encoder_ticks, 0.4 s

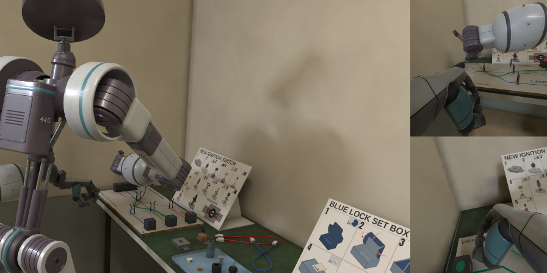R joints 65 6 -81 74 -5 -80 144, 815 150 850, 59 34 -74, 57 -82 8, 0, tips 25 43 133, 27 70 136, 9 56 79. L joints -12 31 0 127 43 -44 17, 453 201 831, 14 -49 -86, -98 6 -19, 10, tips 24 -37 134, 26 -79 135, 8 -54 93. Torso joints 540. Base. Camera -975 -980 1481, 90 41 -17, 42 -91 6
2790,2120,1129,2890,1987,1139,3688,0,25,43,133,27,70,136,9,56,79,1915,2402,2044,3490,2541,1550,2238,10,24,-37,134,26,-79,135,8,-54,93,540,0,0,2048

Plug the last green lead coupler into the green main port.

2791,2160,1098,2959,2001,1184,3652,0,28,56,127,30,56,127,9,56,79,1916,2402,2044,3491,2541,1549,2238,9,24,-38,133,26,-80,135,8,-54,93,540,0,0,2048
